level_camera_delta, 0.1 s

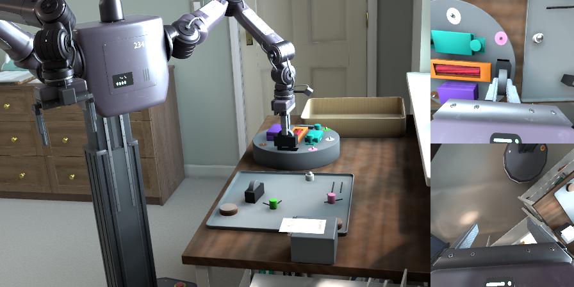R -379 378 1243, 0 100 0, 81 0 59, 110. L 199 637 1901, 0 100 0, -39 0 -92, 17. Base. Camera 778, -3 33 94, 100 9 0

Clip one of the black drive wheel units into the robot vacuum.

R500500500 L499504500500500500483 B500500500
